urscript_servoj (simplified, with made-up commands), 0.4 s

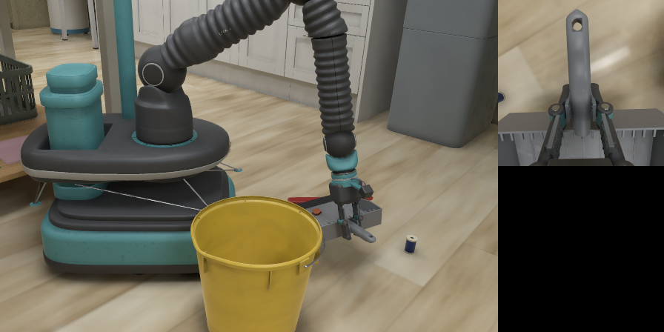R joints 18 51 117 74 -12 -23, 548 -208 156, 19 -27 -94, -93 -35 -8, 20. Torso joints 50. Camera 205 -1216 798, 7 91 -42, 100 -6 4
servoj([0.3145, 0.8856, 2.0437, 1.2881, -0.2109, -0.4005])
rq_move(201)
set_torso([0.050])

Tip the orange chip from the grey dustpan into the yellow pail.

servoj([0.3552, 0.7967, 2.0780, 0.8051, -0.0897, -0.2537])
rq_move(253)
